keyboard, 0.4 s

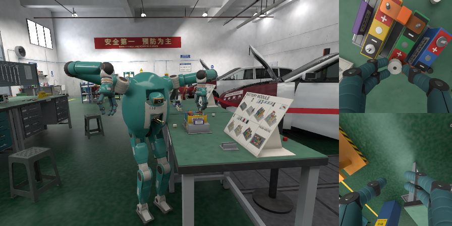R -327 172 941, 3 95 -32, 43 28 86, 31, tips 0 -25 146, 12 24 147, -12 24 147. L 223 229 1325, 0 100 0, -50 0 86, 21, tips 0 20 145, 12 -20 147, -12 -17 146. Base. Camera 378, 0 19 98, 100 3 0

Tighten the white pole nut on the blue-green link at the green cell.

R> x1 L> r1 z3 index 0 0 -1 middle 0 -1 -1
